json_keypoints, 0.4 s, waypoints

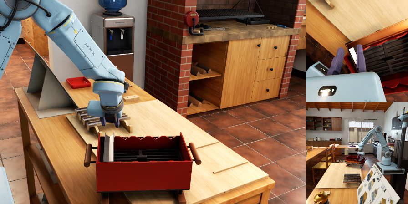R 515 92 177, 27 39 -88, 81 -58 -1, 32. Base. Camera 123 -796 657, 47 79 -38, 87 -50 4
{"arm": {"points": [482.4, 45.7, 282.4, 493.9, 107.6, 177.0, 536.4, 77.1, 176.7]}, "base": [0.0, 0.0, 0.000]}

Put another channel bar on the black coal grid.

{"arm": {"points": [519.3, 183.7, 245.6, 556.6, 237.2, 140.7, 584.6, 186.1, 140.8]}}
